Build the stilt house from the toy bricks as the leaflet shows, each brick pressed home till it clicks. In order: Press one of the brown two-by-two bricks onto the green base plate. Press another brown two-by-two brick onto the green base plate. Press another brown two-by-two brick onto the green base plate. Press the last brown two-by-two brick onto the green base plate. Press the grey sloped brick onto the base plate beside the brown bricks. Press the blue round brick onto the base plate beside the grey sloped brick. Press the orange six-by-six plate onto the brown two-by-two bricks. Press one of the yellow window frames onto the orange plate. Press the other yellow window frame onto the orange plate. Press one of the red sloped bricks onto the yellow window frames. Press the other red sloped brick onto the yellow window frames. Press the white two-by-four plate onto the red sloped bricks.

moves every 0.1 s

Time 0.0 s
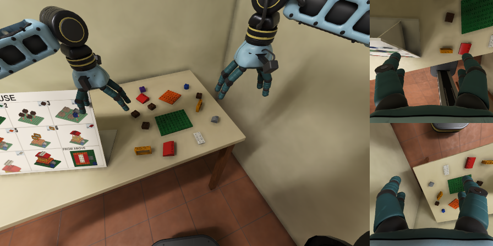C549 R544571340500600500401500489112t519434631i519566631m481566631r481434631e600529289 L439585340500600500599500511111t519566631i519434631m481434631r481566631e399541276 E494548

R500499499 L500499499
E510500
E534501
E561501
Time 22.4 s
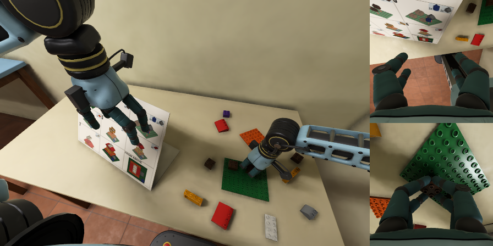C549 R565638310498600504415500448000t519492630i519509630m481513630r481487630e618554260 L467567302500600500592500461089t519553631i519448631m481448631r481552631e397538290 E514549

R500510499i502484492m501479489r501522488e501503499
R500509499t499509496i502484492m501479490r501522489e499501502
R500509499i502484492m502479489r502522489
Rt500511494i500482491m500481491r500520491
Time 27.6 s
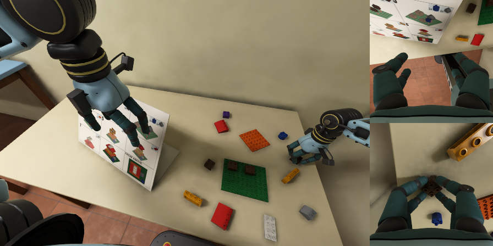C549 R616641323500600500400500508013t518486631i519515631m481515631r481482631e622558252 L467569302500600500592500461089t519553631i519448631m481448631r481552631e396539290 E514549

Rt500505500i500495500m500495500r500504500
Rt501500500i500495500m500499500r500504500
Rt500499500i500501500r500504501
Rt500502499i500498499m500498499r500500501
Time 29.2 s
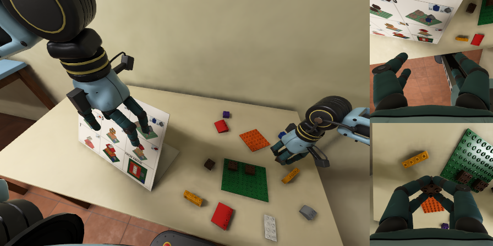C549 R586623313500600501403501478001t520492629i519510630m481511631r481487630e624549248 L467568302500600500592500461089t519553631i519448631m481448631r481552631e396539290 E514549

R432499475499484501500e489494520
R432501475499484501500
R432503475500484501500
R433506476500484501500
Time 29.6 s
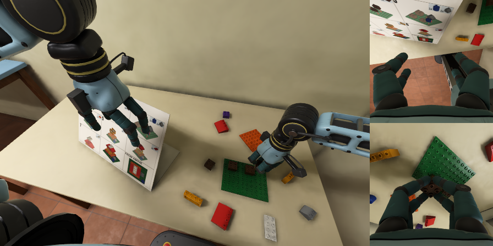C549 R565624306501600500408501461002t520492629i519510630m481511631r481487630e620548255 L467569302500600500592500461089t519553631i519448631m481448631r481552631e396539290 E514549

R434510476500484501500
R442516479499486501500
R455521483499488501500
R470520488500491501500
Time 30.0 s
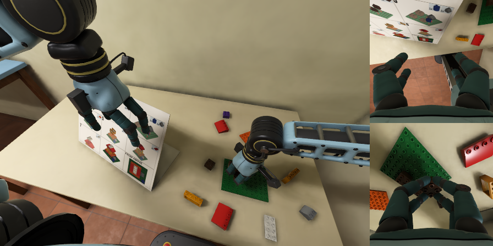C549 R548629299500600500415500447002t519492629i519510630m481511631r481487630e613549265 L467569302500600500592500461089t519553631i519448631m481448631r481552631e396539290 E514549

R484514493
Re495500505
Rt498510496i501482491m501478489r501521489
hold
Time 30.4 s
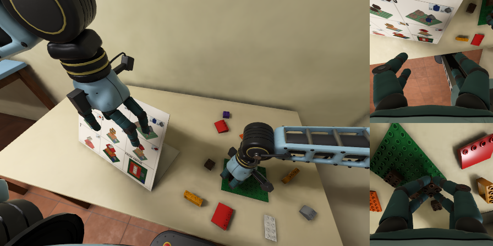C549 R545632298500600500417500445002t519492630i519510630m481511631r481487630e610550268 L467569302500600500592500461089t519553631i519448631m481448631r481552631e396539290 E514549

hold
R501505499500500501500i501482491m501478488r501521489
R502511499i501482491m501478488r501521489
R503516499500499502500i501482491m501478488r501521489
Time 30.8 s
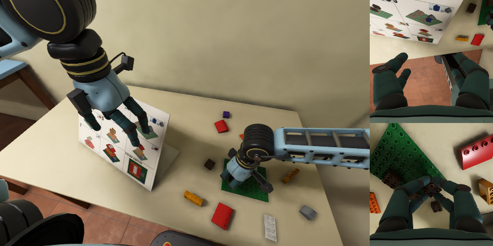C549 R545634298499600500417499445002t519491630i519510630m481511631r481487630e610551268 L467569302500600500592500461089t519553631i519448631m481448631r481552631e396539290 E514549

R502517499500499502500i501482491m501478488r501521489
R502514499i501482491m501478488r501522488
R501511499500500501500i501482491m501478488r501522488
R500507500i501482491m501478488r501522488
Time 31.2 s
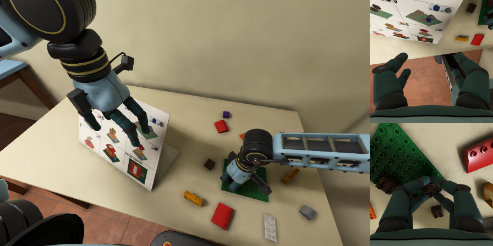C549 R546638298497600500417498444002t519491630i519510630m481511631r481487630e611553268 L467569302500600500592500461089t519553631i519448631m481448631r481552631e396539290 E514549

R500505499i501482491m501478488r501522488
Ri501482491m501478488r501522488
Ri502483491m501478488r501522488
Ri502482492m502478489r501522489
Ri502482492m502478489r502522489
Ri502482492m502478489r502522489
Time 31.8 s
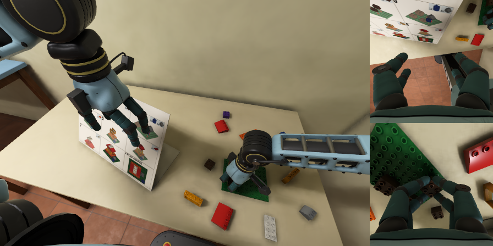C549 R546639299497600500417498444003t519491630i519510630m481511631r481487630e611554268 L467569302500600500592500461089t519553631i519448631m481448631r481552631e396539290 E514549

Ri502482491m502478488r502522488
R500502499i502482491m502478489r502522489
R500504499i502482491m502478489r502522489
R500507499i502482491m502478489r502522489
R500509499i502482491m502478488r502522488
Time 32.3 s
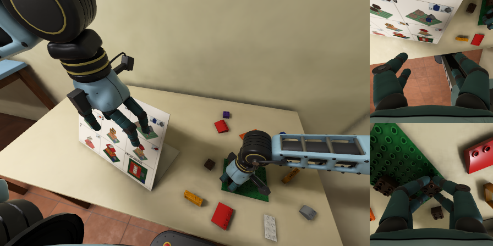C549 R546640299497600500417498444003t519491630i519510630m481511631r481487630e611554268 L467569302500600500592500461089t519553631i519448631m481448631r481552631e396539290 E514549

R501510499i502482491m502478488r502522488
R500508499i502483491m502478488r502522488
R500508499i502483491m502478489r502522489
Rt500513494i500481490r500520491
R501506499
R501503499
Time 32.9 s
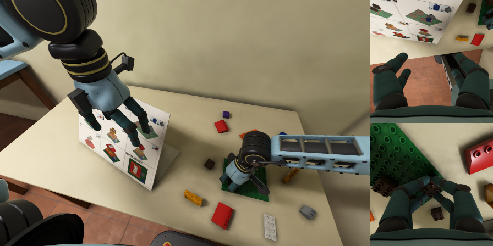C549 R546640299497600500417498444002t520491630i519509630m481511630r481487630e611555269 L467569302500600500592500461089t519553631i519448631m481448631r481552631e396539290 E514549

R501502499
hold
R501502499
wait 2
R500501499t499506497i500490496m500489495r500510496
R500500499t500501500i500500499m500500499r500501500
Rt500498500i500502500m500502500r500498500
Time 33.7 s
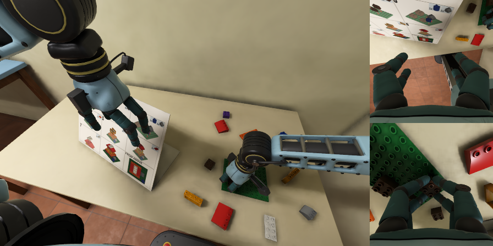C549 R546640299497600500417498444003t520490630i519510630m481512630r481486630e611555268 L467569302500600500592500461089t519553631i519448631m481448631r481552631e396539290 E514549

R501499499t500496500i500504500m500504500r500496500
R500491499t499488500i500511500m500510500r500489500
R500481500t499482500i500517500m500515500r500483500
R496469504500505500500t499486501i500514501r500488501
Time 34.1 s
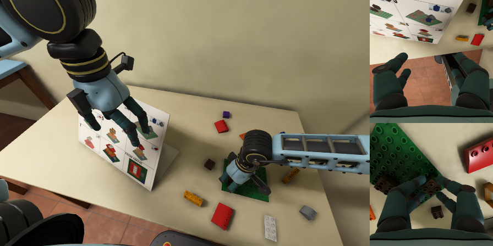C549 R546638298497600500417498444024t519479630i519519630m481520631r481477630e611554267 L467569302500600500592500461089t519553631i519448631m481448631r481552631e396539290 E514549

R490464509500511499500t499494501i500507501m500507501r500497501
R481468518500518499500
R472478526500522499500e473490523
R466488532500524499500m500499500r500501500e464496529
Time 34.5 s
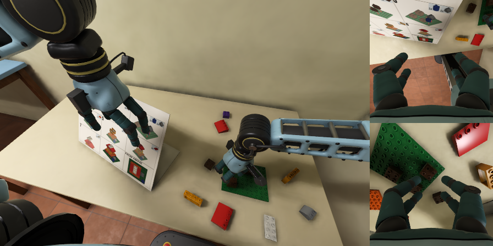C549 R541628303498600500409498458037t518473631i519527631m481528631r481473631e607550271 L467569302500600500592500461089t519553631i519448631m481448631r481552631e396539290 E514549

R464496535500524499500e459499530
R466504532500523499500
R471509527500521499500
R481509517501515500500
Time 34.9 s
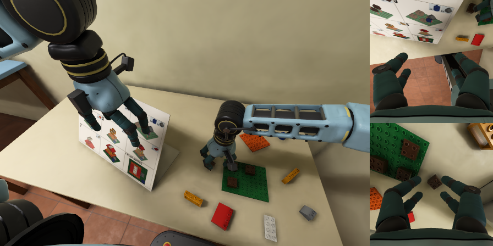C549 R530628314500600499402500482037t518473631i519527631m481527631r481473631e595550279 L467569302500600500592500461089t519553631i519448631m481448631r481552631e396539289 E514549

R490506509501508500500
hold
hold
R501500499
